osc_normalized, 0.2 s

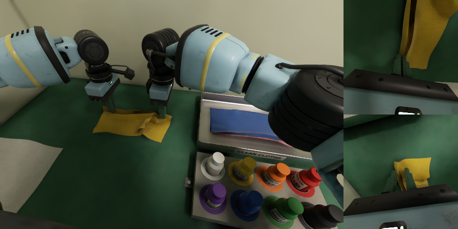R 550 99 37, -8 0 -100, -100 0 8, 22. L 548 284 24, -7 0 -100, -100 0 7, 2. Base. Head 10 48. Camera 224 14 398, 66 12 -74, 17 -98 0

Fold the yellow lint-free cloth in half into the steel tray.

[-0.004, 0.000, 0.073, 0.000, 0.000, 0.000, 0.55, 0.000, 0.000, 0.000, 0.000, 0.000, 0.000, 1.00, 0.000, 0.000, 0.000, 0.000, 0.000]
